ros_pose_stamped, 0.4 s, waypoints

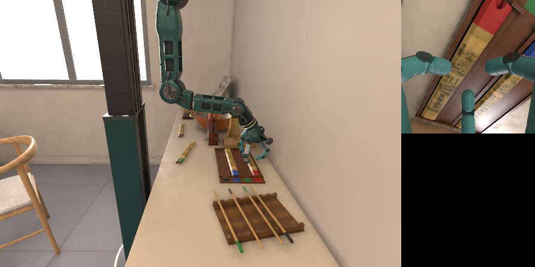R 392 -62 37, 1 0 -100, -100 8 -1, 46, tips 0 -31 137, 27 15 136, -27 16 137. Base. Camera 107 -855 460, 8 93 -35, 100 -8 1
pose: {position: {x: 0.3923, y: -0.0620, z: 0.0370}, orientation: {x: -0.679, y: 0.734, z: -0.004, w: 0.002}}
gripper: {position: 0.0455}
thumb: {thumb_x: 0.0000, thumb_y: -0.0311, thumb_z: 0.1365}
index: {index_x: 0.0267, index_y: 0.0154, index_z: 0.1364}
middle: {middle_x: -0.0271, middle_y: 0.0156, middle_z: 0.1366}
base: {forward: 0.0000, left: 0.0000, turn_left: 0.000}

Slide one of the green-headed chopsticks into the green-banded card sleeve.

pose: {position: {x: 0.3910, y: -0.0691, z: 0.0513}, orientation: {x: -0.707, y: 0.707, z: -0.003, w: 0.002}}
gripper: {position: 0.0459}
thumb: {thumb_x: 0.0000, thumb_y: -0.0306, thumb_z: 0.1364}
index: {index_x: 0.0268, index_y: 0.0152, index_z: 0.1365}
middle: {middle_x: -0.0270, middle_y: 0.0153, middle_z: 0.1366}
base: {forward: -0.0001, left: 0.0000, turn_left: 0.001}
